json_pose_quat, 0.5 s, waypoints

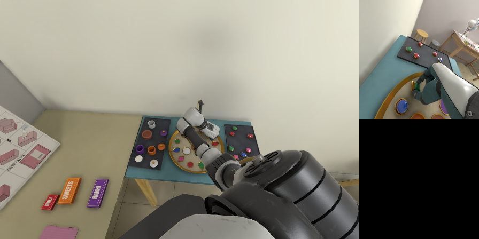R 363 -488 801, 11 -14 -98, -79 -62 0, 8, tips 15 29 124, 16 60 125, 7 45 63, -10 42 56, -22 41 51. Base. Head -36 50. Camera 53 -49 1547, 52 -37 -77, -58 -81 0
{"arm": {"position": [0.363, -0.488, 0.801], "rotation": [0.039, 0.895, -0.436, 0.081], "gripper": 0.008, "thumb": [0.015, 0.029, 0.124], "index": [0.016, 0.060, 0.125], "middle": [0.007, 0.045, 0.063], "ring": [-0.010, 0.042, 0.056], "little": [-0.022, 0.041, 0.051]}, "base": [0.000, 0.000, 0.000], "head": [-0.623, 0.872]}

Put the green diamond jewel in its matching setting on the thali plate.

{"arm": {"position": [0.363, -0.488, 0.807], "rotation": [0.038, 0.895, -0.436, 0.080], "gripper": 0.025, "thumb": [0.014, 0.018, 0.124], "index": [0.015, 0.075, 0.125], "middle": [0.007, 0.042, 0.067], "ring": [-0.010, 0.041, 0.058], "little": [-0.022, 0.040, 0.055]}}
